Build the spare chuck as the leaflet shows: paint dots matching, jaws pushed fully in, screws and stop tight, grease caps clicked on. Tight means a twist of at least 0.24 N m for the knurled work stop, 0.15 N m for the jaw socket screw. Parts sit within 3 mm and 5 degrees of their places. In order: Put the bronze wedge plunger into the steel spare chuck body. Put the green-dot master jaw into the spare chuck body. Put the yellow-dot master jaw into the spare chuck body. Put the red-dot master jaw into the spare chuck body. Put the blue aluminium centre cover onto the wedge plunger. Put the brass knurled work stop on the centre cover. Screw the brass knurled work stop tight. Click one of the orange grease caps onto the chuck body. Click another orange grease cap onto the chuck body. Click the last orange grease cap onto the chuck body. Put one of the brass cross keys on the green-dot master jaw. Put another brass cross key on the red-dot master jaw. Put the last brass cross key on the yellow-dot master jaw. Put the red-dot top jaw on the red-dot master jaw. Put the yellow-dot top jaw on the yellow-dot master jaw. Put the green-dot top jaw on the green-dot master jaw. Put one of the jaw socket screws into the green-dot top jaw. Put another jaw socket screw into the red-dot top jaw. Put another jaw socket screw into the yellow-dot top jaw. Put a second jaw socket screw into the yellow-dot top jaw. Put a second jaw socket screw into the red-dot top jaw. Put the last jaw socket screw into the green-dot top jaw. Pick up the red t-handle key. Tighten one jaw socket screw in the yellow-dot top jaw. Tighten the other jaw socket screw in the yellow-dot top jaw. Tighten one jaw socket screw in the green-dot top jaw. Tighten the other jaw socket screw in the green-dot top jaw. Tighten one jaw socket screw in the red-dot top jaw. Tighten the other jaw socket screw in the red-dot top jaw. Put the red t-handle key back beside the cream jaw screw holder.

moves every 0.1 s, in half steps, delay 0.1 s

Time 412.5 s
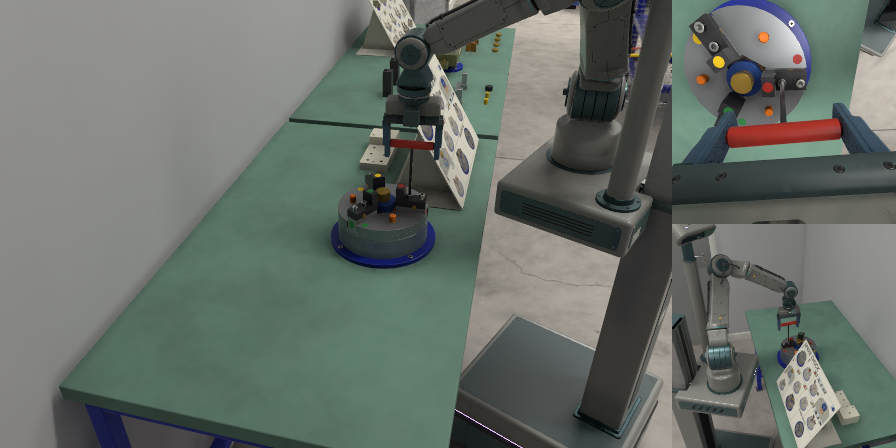C533 R534653547500600499595500470095e611559526

R498490501502544500500
R500482500502486500500
R504484501500436500500
R503494503500404500500
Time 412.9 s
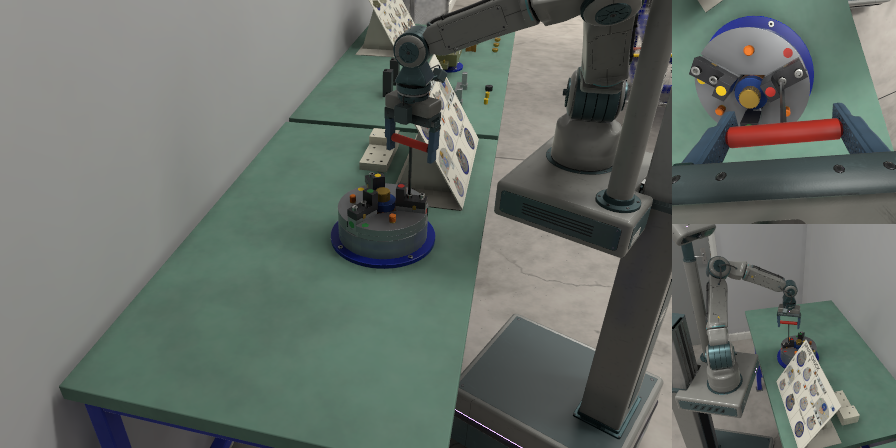C533 R534651547500600499583500445095e612560524

R504498501500392500500e501466552
R504498501500392500500
R503498503500392500500
R503500503500390500500e496474548
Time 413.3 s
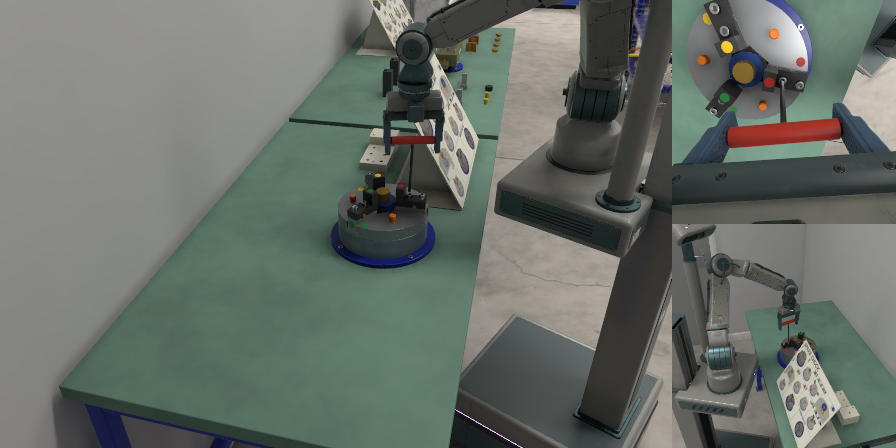C533 R534651548500600499598500522095e612553535

R503500505500390500500
R501498502500390500500
R501498504500390500500e495488538
R499498504500390500500
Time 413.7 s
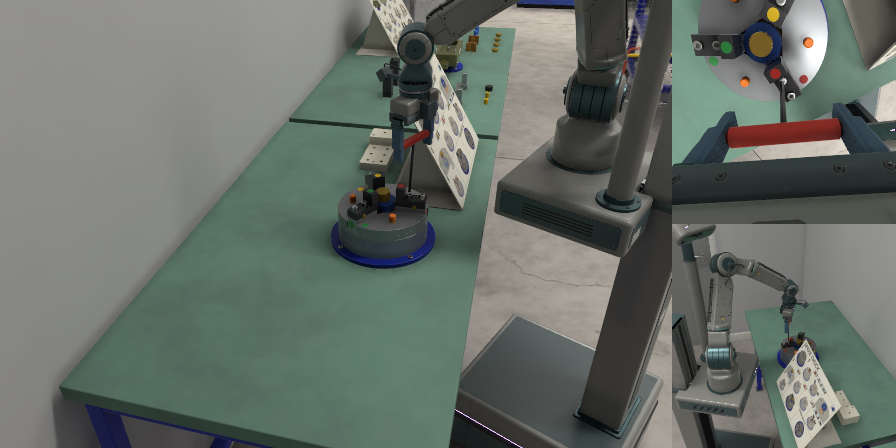C533 R535650548501600500549500587095e611548545

R499500504500390500500
R499498504500390500500e493492527
R499500504500390500500
R498500501500390500500
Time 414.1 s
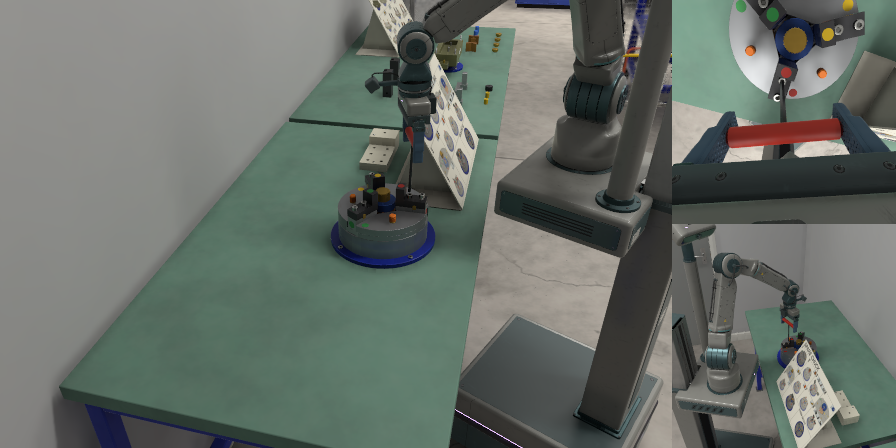C533 R534650549501600500478500598095e610547550

R495500503500390500500
R496498501500390500500e496496517
R496498499500390500500
R498498500502388500500
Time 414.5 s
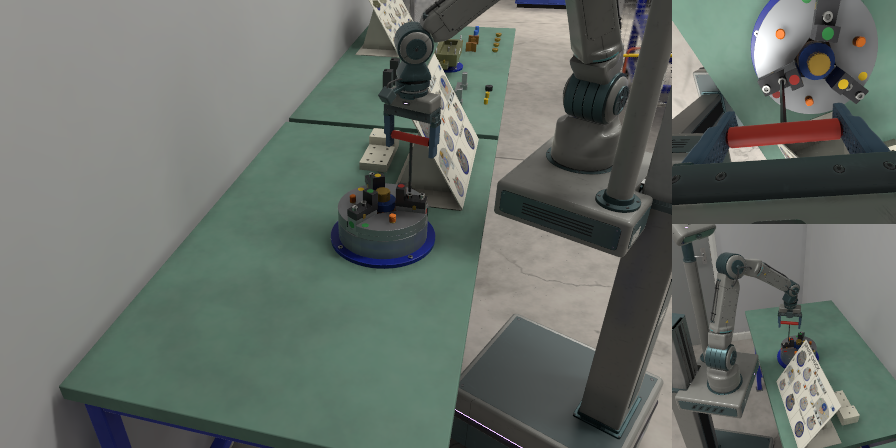C533 R534650550501600501413500549095e608546555

R498500500500388500500
R498500500500390500500e498498516
R497498497500390502500
R499498496500390500500
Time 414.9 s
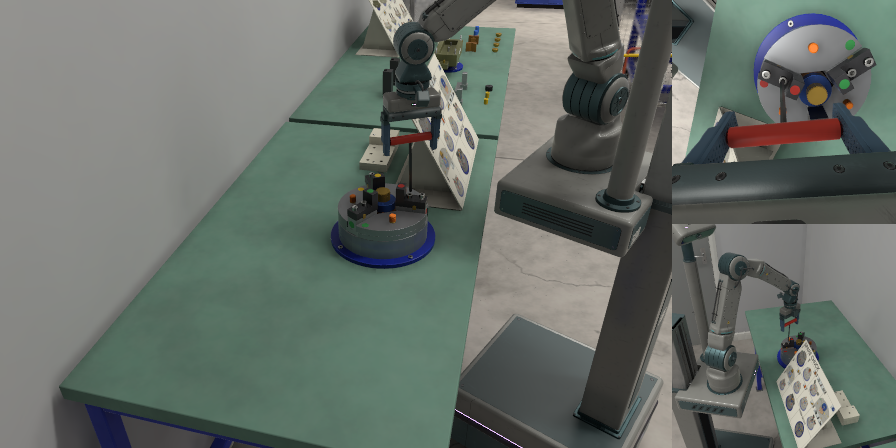C533 R533650549500600502409500458095e607545560

R500500498500390500500
R499500498500394500500e497498512
R500502498500420500500
R501506496500452500500
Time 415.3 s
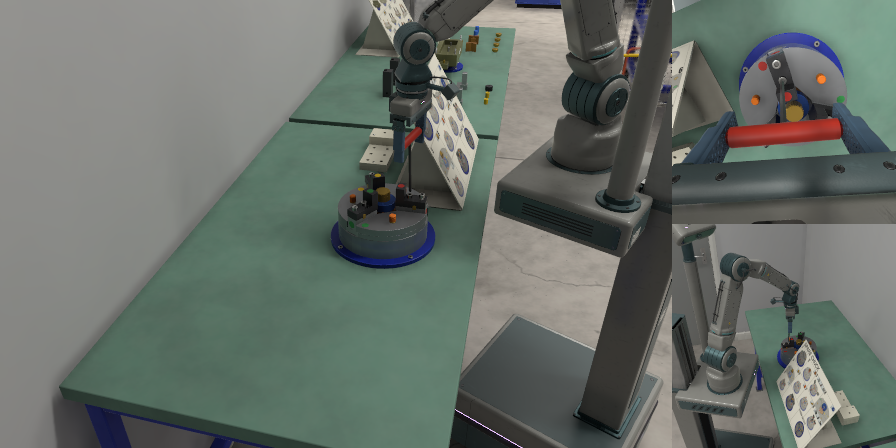C533 R533650548499600501466500406095e606545563

R500510500500478500500
R500514500500492500500
R502510500
hold
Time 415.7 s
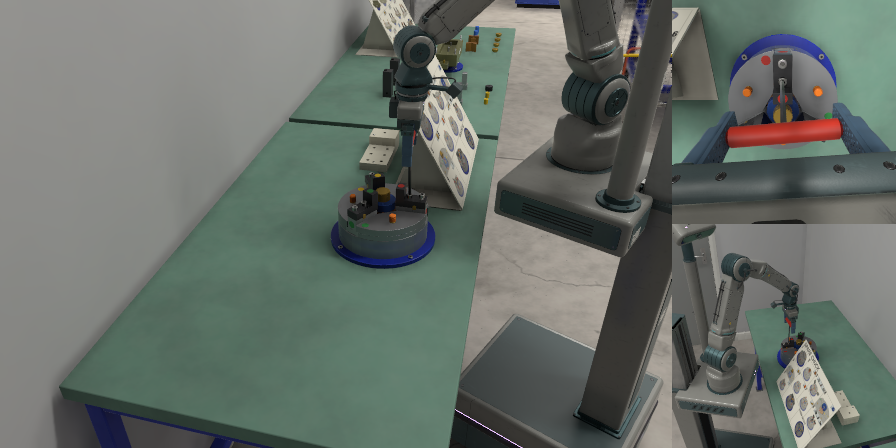C533 R533653548499600501481500402095e605545563

hold
R500500502500516498500
R500500502500536498500
R501502502500566500500
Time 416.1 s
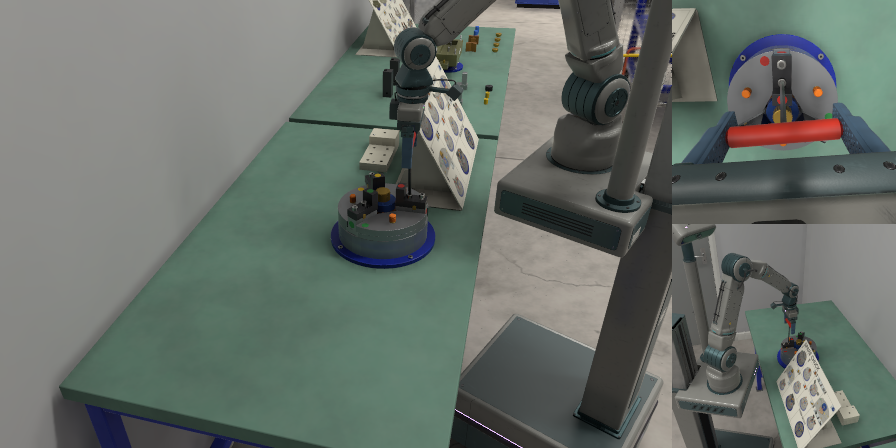C533 R533653548499600500473500404095e605545563

R501500502500592500500e505502481
R501500502500602500500
R501500502500604498500
R503500503500606500500
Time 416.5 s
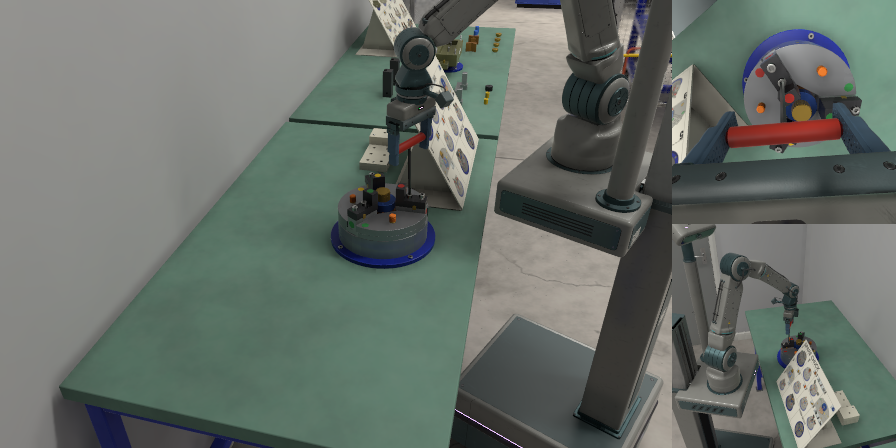C533 R533653549499600501425500434095e606546560

R503500503498606500500e503504478
R503500503498606500500
R504500501500606498500
R504500501500604498500
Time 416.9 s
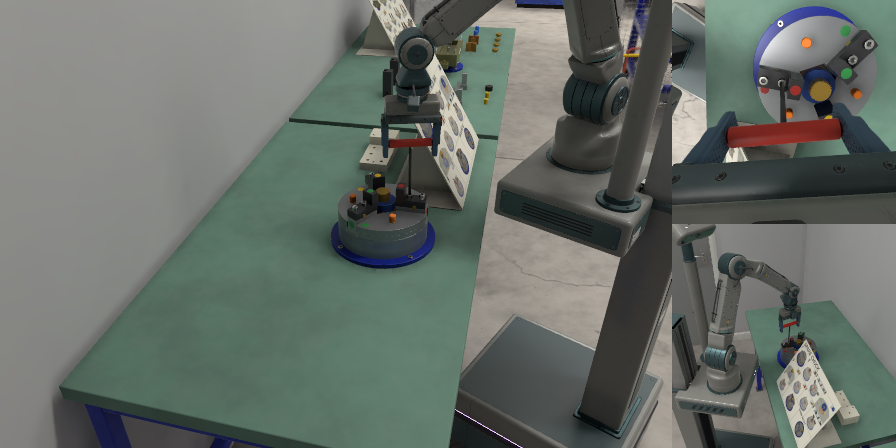C533 R533653549500600501400500509095e607546556

R504500499500604500500e504506476
R504500499500606500500
R505500497500606500500
R505500497498604500500e505508472
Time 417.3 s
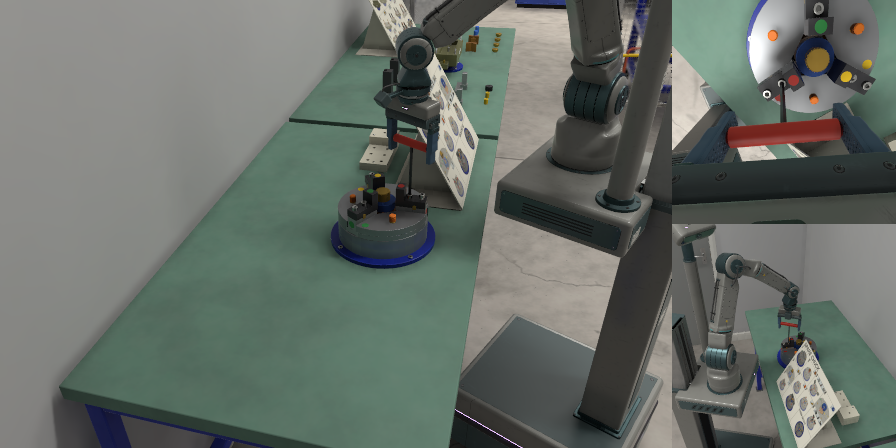C533 R534653549501600501437499577095e608547551

R505500497498604500500
R503500497498606500500
R503500497498606500500e504512466
R501500496498606500500
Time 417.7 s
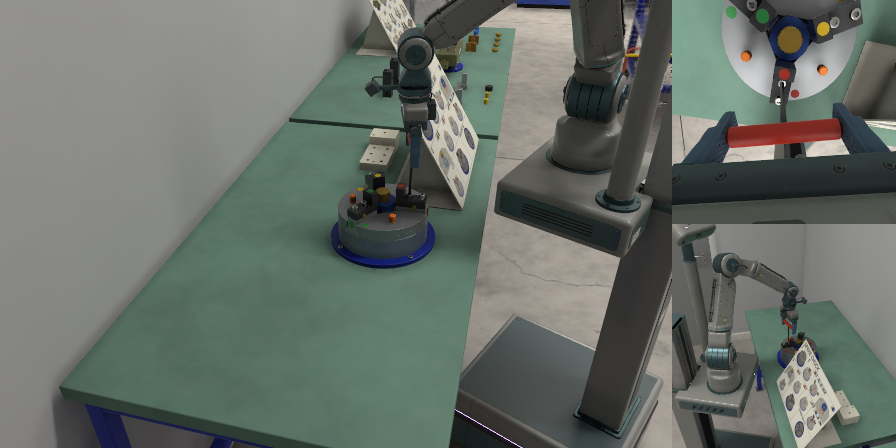C533 R535653549501600500521500598095e610550543

R501500494500604500500
R499500496500604500500e505520456
R499500496498606500500
R497500497500606500500
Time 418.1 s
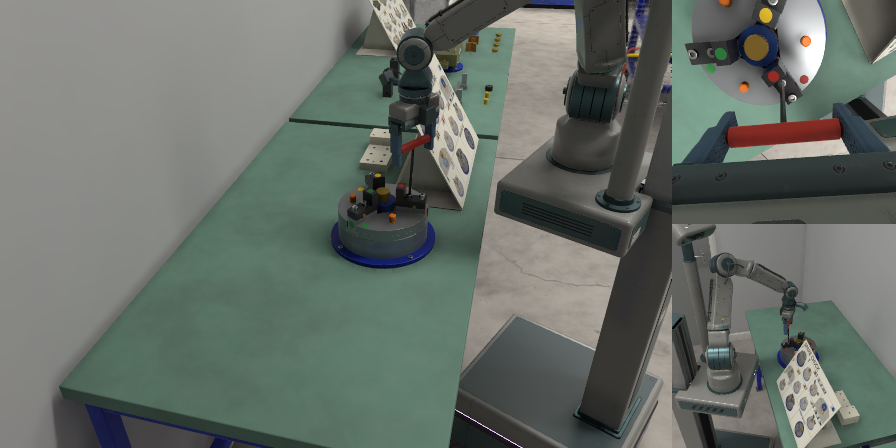C533 R535653548501600499585499553095e611554534

R497500497500604500500e502528451
R498500500500604500500
R498500500502606500500
R498500501502606500500e501542447
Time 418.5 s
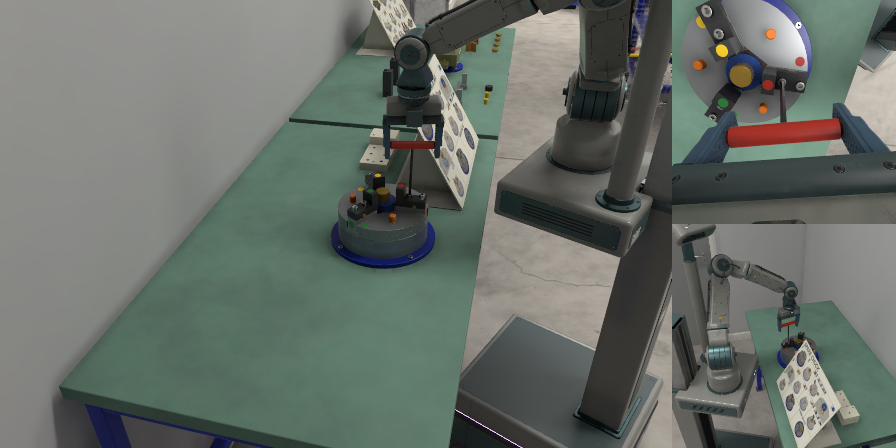C533 R534653548501600499597499477095e611560524

R498500501500600500500
R498500501500564500500
R500500500
hold
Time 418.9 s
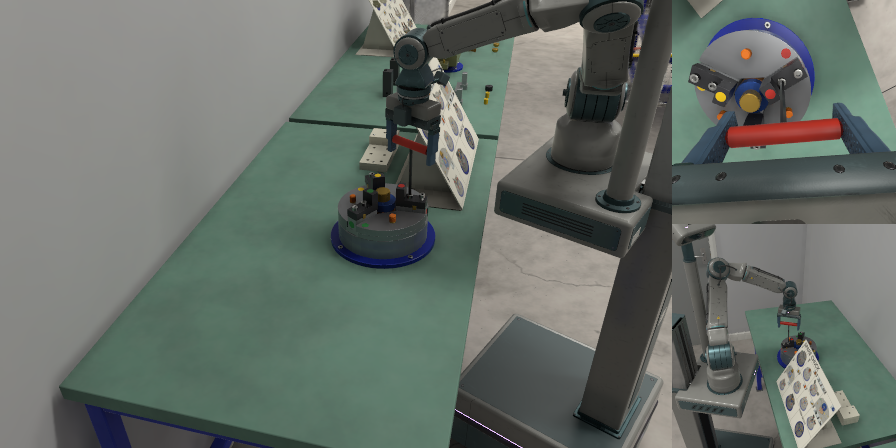C533 R534653548499600499570500429095e611565518

hold
R500494500500494498500
R500484500500480498500
R502460500500468500500
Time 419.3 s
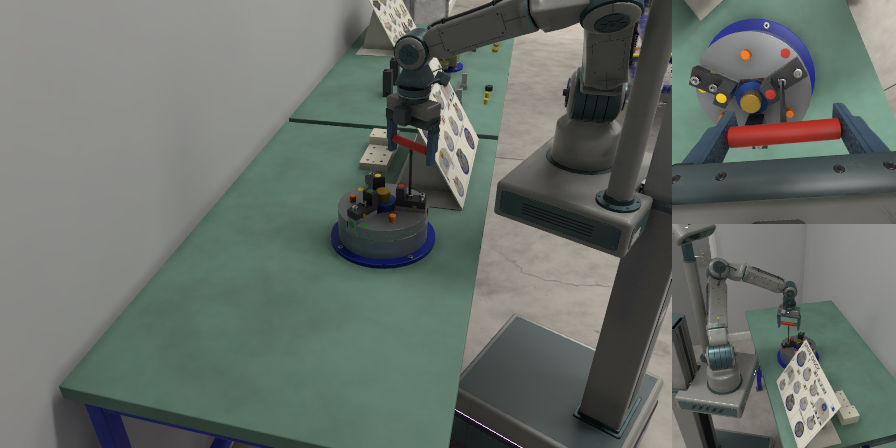C533 R534653548500600499572500430095e611565518

R504446501500456502500
R504464501500432500500e516466535
R502490499500408500500e506468541
R502500499500398500500
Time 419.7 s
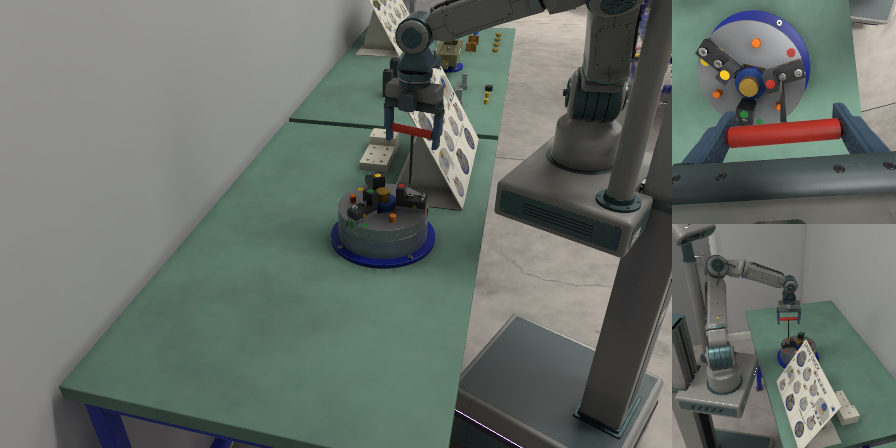C533 R534645548500600499592500460095e614559524

R506500501500396500500
R506500501500396500500
R504502499500396500500e501476546
R504502499500396500500
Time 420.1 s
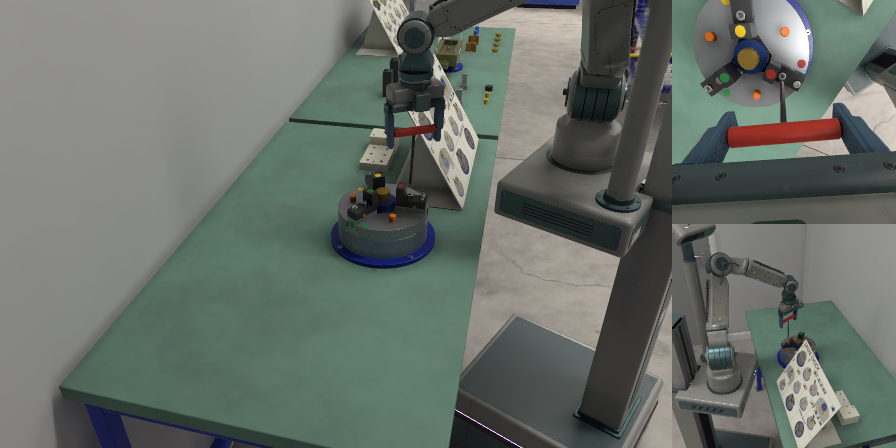C533 R535645547501600499593500537095e614552536

R506500500500394500500
R506500501500394500500e499484537
R504500499500396500500
R505500497500396500500
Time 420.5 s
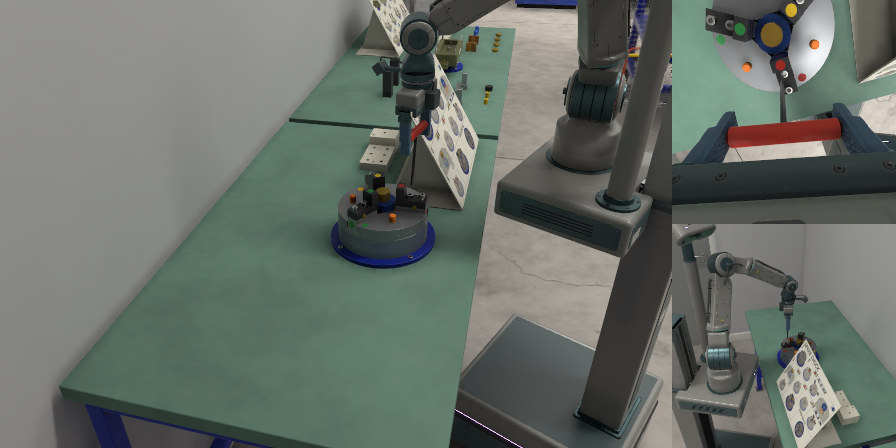C533 R536646547501600500529500596095e614547547

R504500501500396500500
R506500501500396500500e500492525
R504502499500396500500
R505502497500394500500
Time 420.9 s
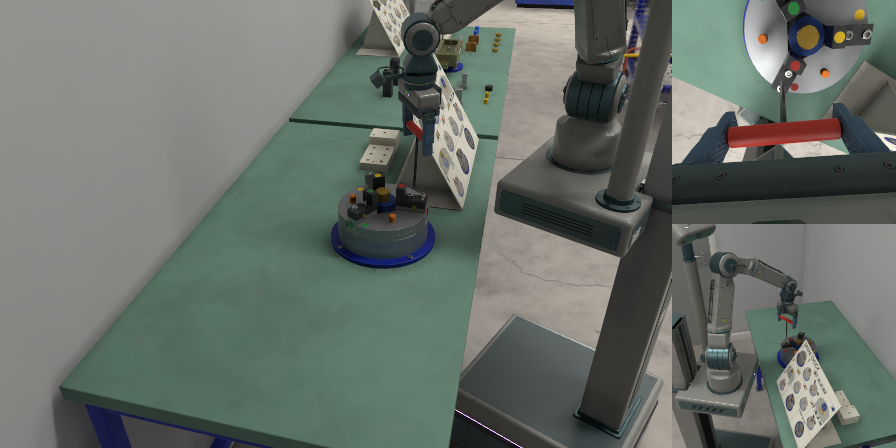C533 R537646547501600501453500588095e613545553

R504500501500394500500
R504500501500396500500e502494517
R504500499500396500500
R504500499500394500500
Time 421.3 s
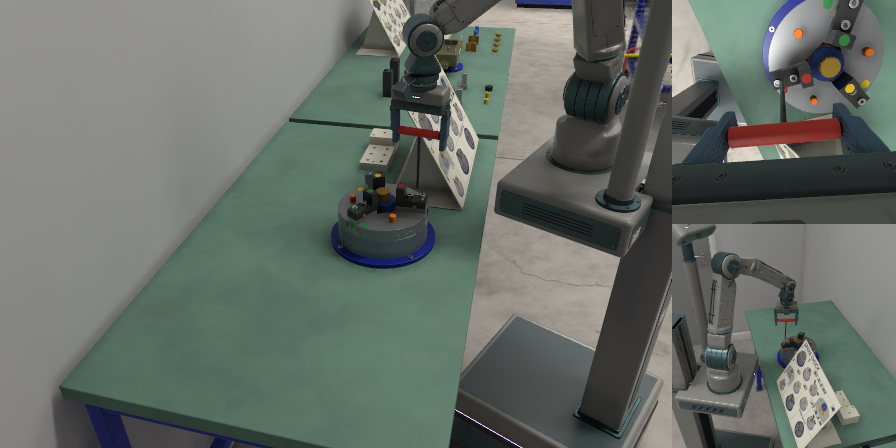C533 R538646547501600501407500537095e613544556

R504500499500394500500
R504502499500396500500e503498513
R504502499500396500500
R504500499500396500500
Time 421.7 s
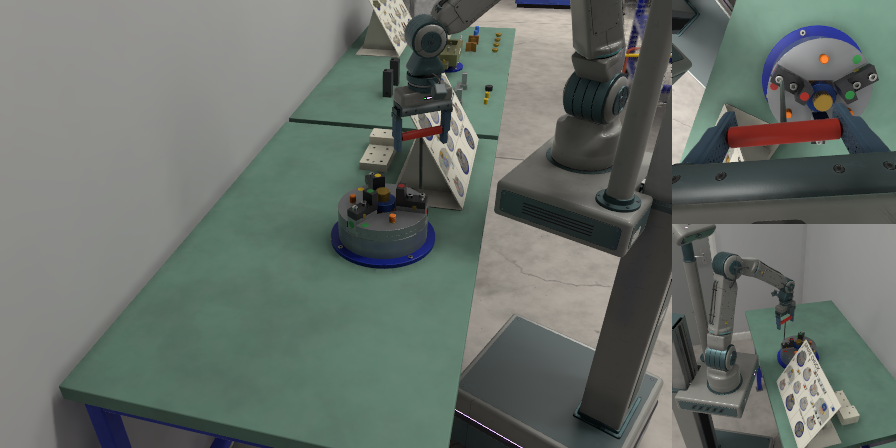C533 R539647547500600502413501451095e613543561

R504500501498402501500
R504508501498430500500
R502514499500462500500
R500512498500484500500
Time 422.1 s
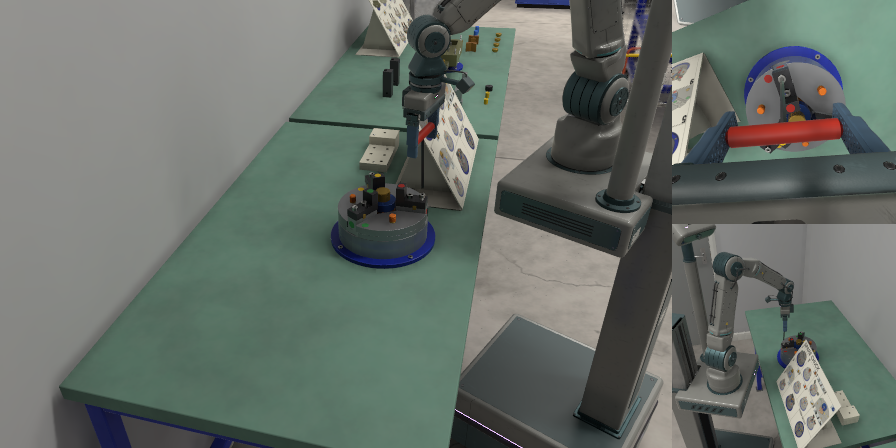C533 R539647547499600500455500411095e613543563

hold
hold
hold
R500506500502500500500e501500490
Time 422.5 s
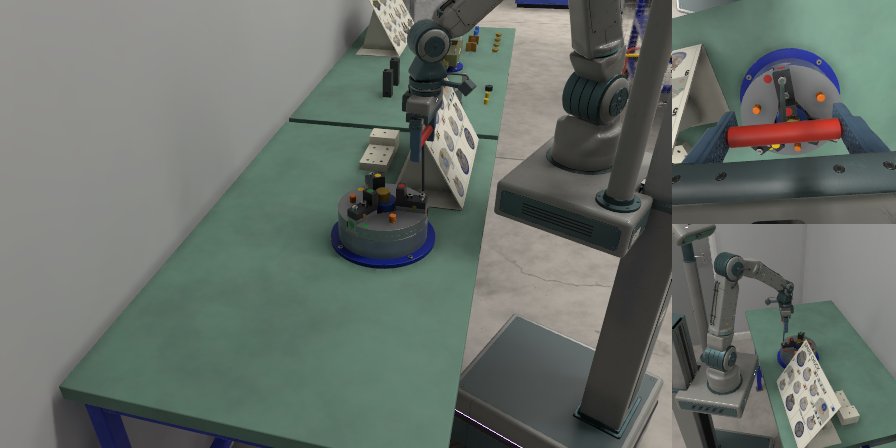C533 R539649546499600500461500408095e612543563

R500512502501502502500
R500514500
R502512500500500500500
R502508500
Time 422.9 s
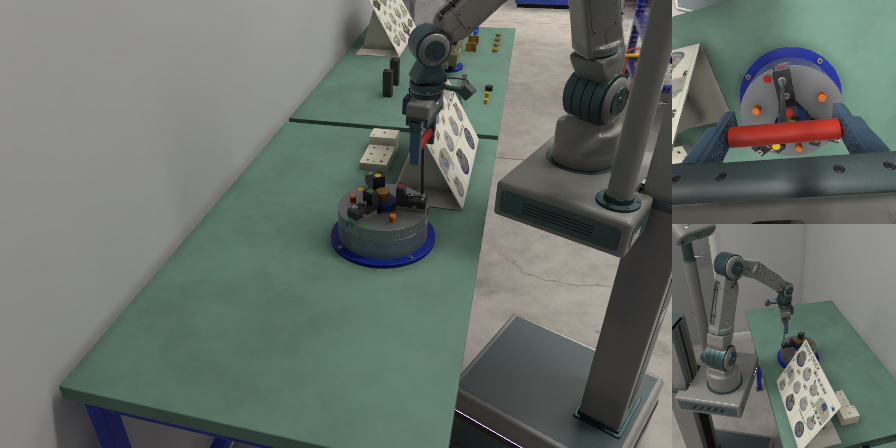C533 R539651547498600501460500408095e612543562

hold
hold
hold
R500500502500516500500
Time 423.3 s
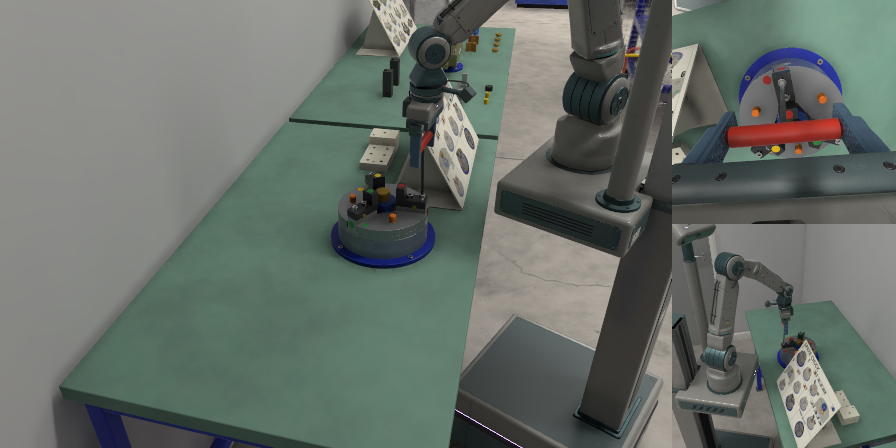C533 R539652546498600501461500408095e611543561

R500500502500536498500
R501500502502566499500
R501500502502594500500
R503500505500606500500e505502481
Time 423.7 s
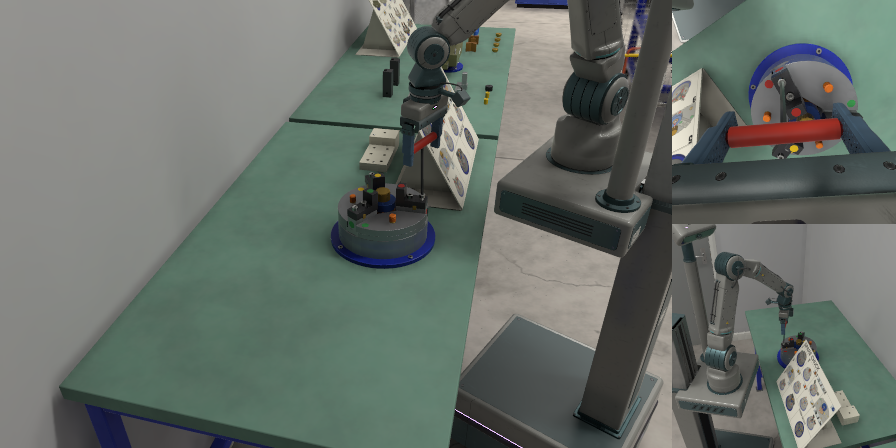C533 R539652547499600502430500429095e611544560

R503500505500606500500
R503500503500608498500
R503500503500608498500
R504500501500608500500e505504479
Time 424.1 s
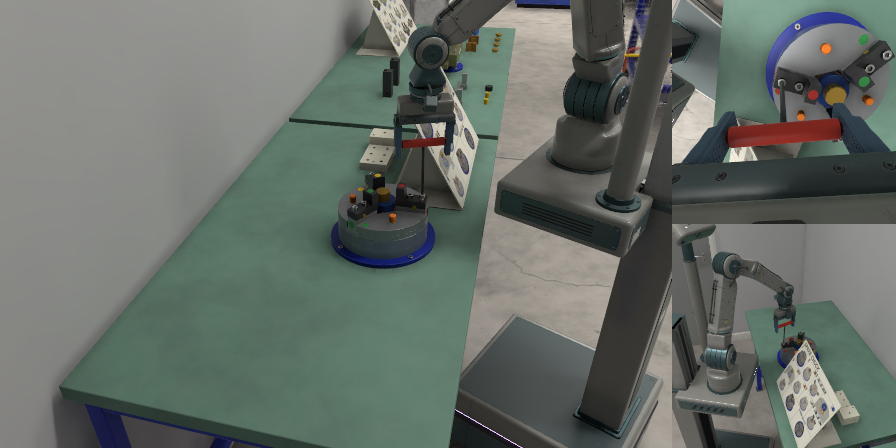C533 R540652548500600502400500502095e612544557

R506500500500608500500
R504498499500608500500
R504498499500608500500e506506475
R504498499500608500500
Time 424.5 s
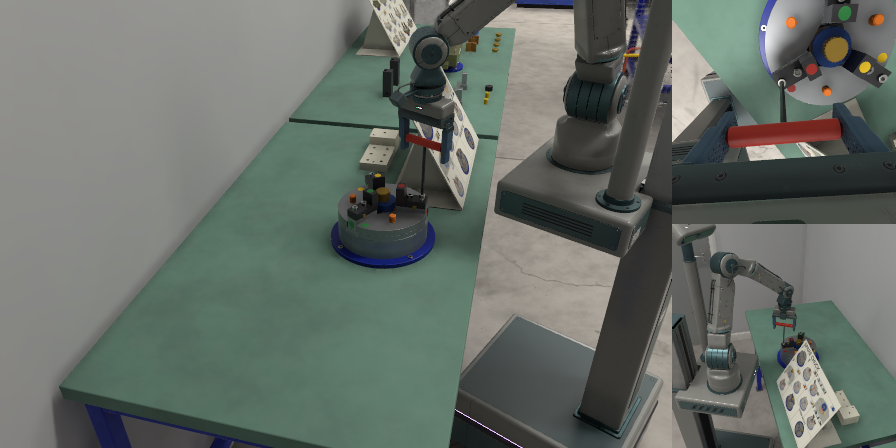C533 R541652548501600502433500575095e613545553

R503498497500608500500e507508471
R502498499500608500500
R503498497500608500500e507510465
R501500496500608500500
